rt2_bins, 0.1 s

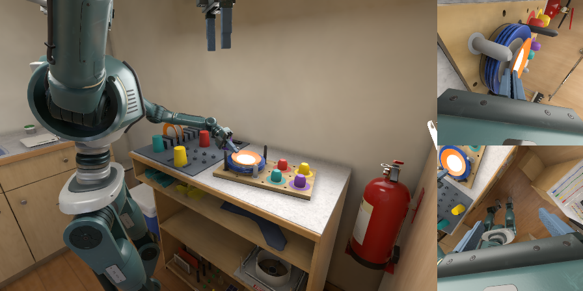R 360 -209 1374, 0 0 -100, 0 -100 0, 110. L 552 164 918, 38 -78 -49, 21 -45 87, 2. Base. Camera 200 -749 1341, 26 89 -37, 96 -29 -2

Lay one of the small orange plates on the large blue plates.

0 128 128 128 128 128 128 0 128 129 128 128 128 128 238 128 128 128
